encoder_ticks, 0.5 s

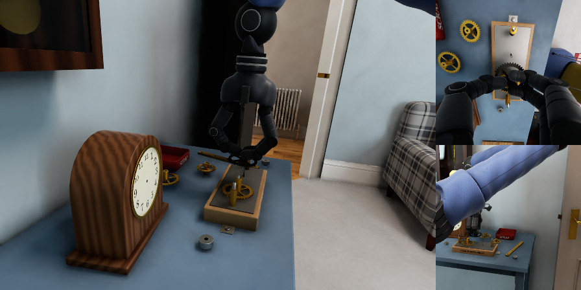R joints 121 31 -116 126 -68 15 -8, 603 -103 102, 0 0 -100, -98 -18 0, 0, tips 0 -14 158, 15 9 159, -15 9 159. Torso joints 540. Base. Camera 443 401 299, 38 -87 -32, -91 -42 7
3425,2400,728,3484,1279,2224,1959,0,0,-14,158,15,9,159,-15,9,159,540,0,0,2048

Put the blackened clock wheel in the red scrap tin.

3417,2407,714,3389,1262,2243,2071,0,0,-13,157,15,8,159,-15,9,159,541,0,0,2048
